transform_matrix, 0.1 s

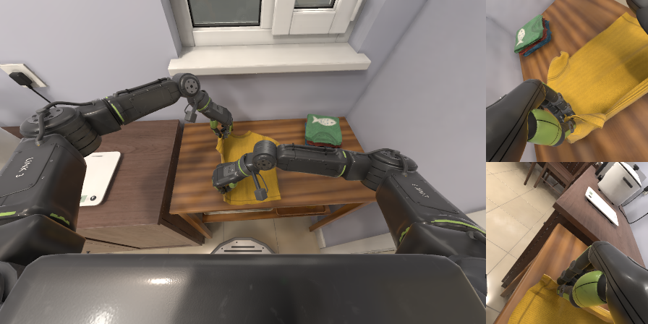R 325 67 48, 0 12 -99, -8 99 12, 0, tips 15 38 125, 21 50 126, 4 49 126, -13 47 121, -27 49 109. L 532 87 103, 0 12 -99, -8 99 12, 0, tips 16 -44 123, 21 -57 125, 4 -55 124, -12 -51 122, -27 -54 109. Base. Head 0 57. Camera 93 1 597, 54 0 -84, 0 -100 0
right matrix: -0.997 -0.079 0.000 0.325 -0.079 0.990 0.117 0.067 -0.010 0.117 -0.993 0.048; gripper: 0.000; thumb: 0.015 0.038 0.125; index: 0.021 0.050 0.126; middle: 0.004 0.049 0.126; ring: -0.013 0.047 0.121; little: -0.027 0.049 0.109
left matrix: -0.997 -0.079 -0.002 0.532 -0.078 0.989 0.123 0.087 -0.008 0.122 -0.992 0.103; gripper: 0.000; thumb: 0.016 -0.044 0.123; index: 0.021 -0.057 0.125; middle: 0.004 -0.055 0.124; ring: -0.012 -0.051 0.122; little: -0.027 -0.054 0.109
base: 0.000 0.000 0.000
head: 0.001 1.002

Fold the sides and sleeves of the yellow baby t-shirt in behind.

right matrix: -0.997 -0.079 -0.006 0.325 -0.079 0.986 0.148 0.060 -0.005 0.148 -0.989 0.047; thumb: 0.016 0.056 0.118; index: 0.020 0.040 0.121; middle: 0.005 0.045 0.123; ring: -0.013 0.048 0.121
left matrix: -0.997 -0.078 -0.002 0.534 -0.077 0.986 0.148 0.067 -0.009 0.148 -0.989 0.101; thumb: 0.017 -0.051 0.119; index: 0.021 -0.050 0.123; middle: 0.004 -0.053 0.124
